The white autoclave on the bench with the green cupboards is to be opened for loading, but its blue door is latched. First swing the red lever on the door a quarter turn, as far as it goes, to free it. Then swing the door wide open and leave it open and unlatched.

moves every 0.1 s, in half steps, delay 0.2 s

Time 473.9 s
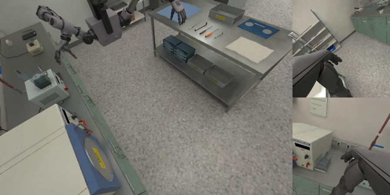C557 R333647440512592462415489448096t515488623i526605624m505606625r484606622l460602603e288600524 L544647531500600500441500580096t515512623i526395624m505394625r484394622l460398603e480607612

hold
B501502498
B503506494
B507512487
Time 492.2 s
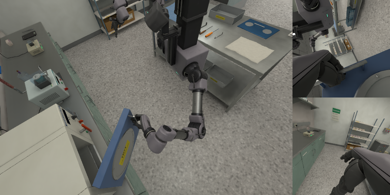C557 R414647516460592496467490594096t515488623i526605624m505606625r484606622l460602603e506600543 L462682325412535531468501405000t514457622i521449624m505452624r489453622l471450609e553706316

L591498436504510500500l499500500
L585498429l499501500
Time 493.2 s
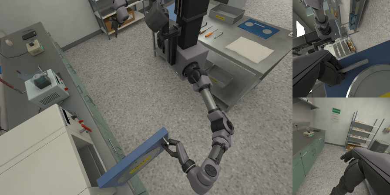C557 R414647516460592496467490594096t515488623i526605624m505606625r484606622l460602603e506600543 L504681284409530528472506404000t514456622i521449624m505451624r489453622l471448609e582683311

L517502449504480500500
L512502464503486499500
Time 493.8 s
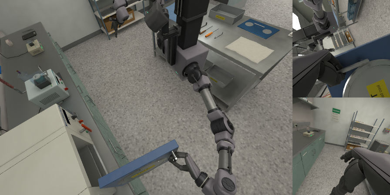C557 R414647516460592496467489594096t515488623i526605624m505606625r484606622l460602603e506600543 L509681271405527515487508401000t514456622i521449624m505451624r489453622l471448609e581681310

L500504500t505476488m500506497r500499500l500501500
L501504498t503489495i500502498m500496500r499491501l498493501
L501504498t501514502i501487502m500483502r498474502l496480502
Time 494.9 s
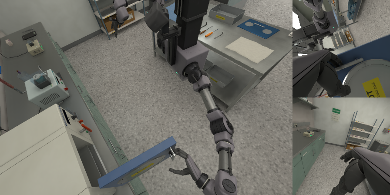C557 R414647516460592496467489594096t515488623i526605624m505606625r484606622l460602603e506600543 L510683270405528515487508401060t515490624i524416625m505415625r486416622l464415609e580682310

L547496494507494498500
L554498476510484497500
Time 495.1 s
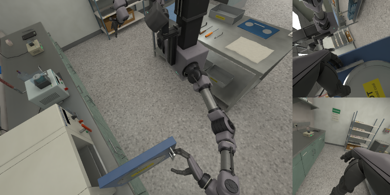C557 R414647516460592496467489594096t515488623i526605624m505606625r484606622l460602603e506600543 L514682270405528515488509401060t515490624i524415625m505415626r486416622l464415609e584680311

L558502456510474497500
L557502445510470497500
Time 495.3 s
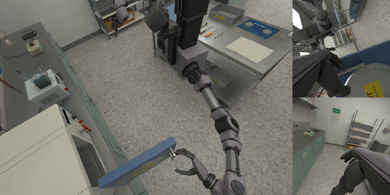C557 R414647516460592496467489594096t515488623i526605624m505606625r484606622l460602603e506600543 L520682268405529511493513401060t515490624i524415625m505415626r486416622l464415609e588676311

L557502445508470497500
L548502452507474498500
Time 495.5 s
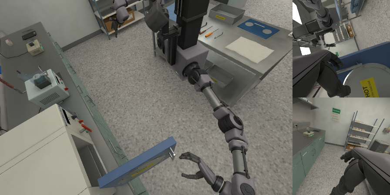C557 R414647516460592496467489594096t515488623i526605624m505606625r484606622l460602603e506600543 L524682263404529504501515401060t515490624i524415625m505415626r486416622l464415609e590675312

L538502463505478498500
L520502480
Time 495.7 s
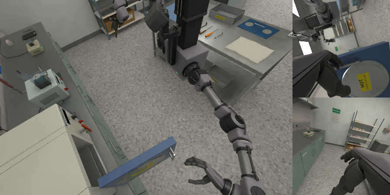C557 R414647516460592496467489594096t515488623i526605624m505606625r484606622l460602603e506600543 L532682256405530493514519403060t515491624i524415625m505415626r486416622l464415609e592672312

hold
hold
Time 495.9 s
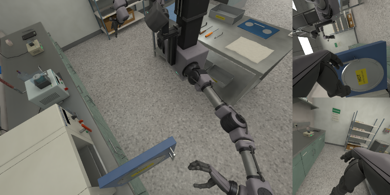C557 R414647516460592496467489594096t515488623i526605624m505606625r484606622l460602603e506600543 L534683253406531488519520404060t515490624i524415625m505415626r486416622l464415609e592671312

hold
hold
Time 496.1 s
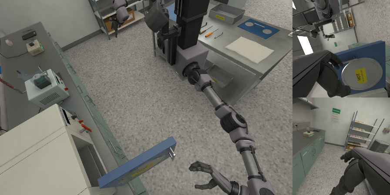C557 R414647516460592496467489594096t515488623i526605624m505606625r484606622l460602603e506600543 L534683253406531488519520404060t515490624i524415625m505415626r486416622l464415609e592671312

hold
hold
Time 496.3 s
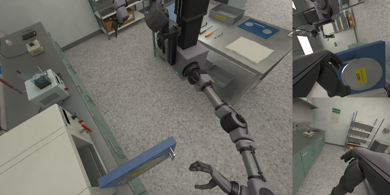C557 R414647516460592496467489594096t515488623i526605624m505606625r484606622l460602603e506600543 L534683253406531488519520404060t515490624i524415625m505415626r486416622l464415609e592671312

hold
hold
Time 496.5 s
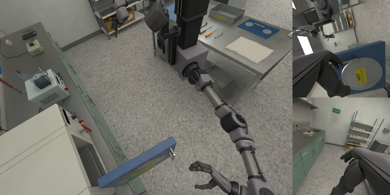C557 R414647516460592496467489594096t515488623i526605624m505606625r484606622l460602603e506600543 L534683253406531488519520404060t515490624i524415625m505415626r486416622l464415609e592671312

hold
hold
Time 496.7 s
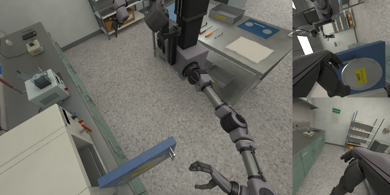C557 R414647516460592496467489594096t515488623i526605624m505606625r484606622l460602603e506600543 L534683253406531488519520404060t515490624i524415625m505415626r486416622l464415609e592671312

done
